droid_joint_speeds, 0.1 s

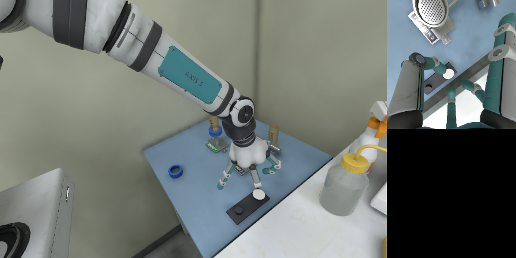R joints 2 36 101 -4 29 88, 664 -26 89, 24 -4 -97, 6 -100 6, 43, tips 0 -29 133, 112 -36 130, 17 24 133, -17 24 132, -112 -36 130. Torso joints 726. Base. Camera 385 -306 538, 30 78 -56, 87 -46 -17

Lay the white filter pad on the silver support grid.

[0.12, 0.39, -0.37, 0.05, 0.42, -0.04, 0.73, 0.000, 0.000, 0.000, 0.000, 0.000, 0.000, 0.000, 0.000, 0.000, 0.000, 0.000, 0.000, 0.000, 0.000, 0.000, 0.000, 0.000, 0.000, 0.00]
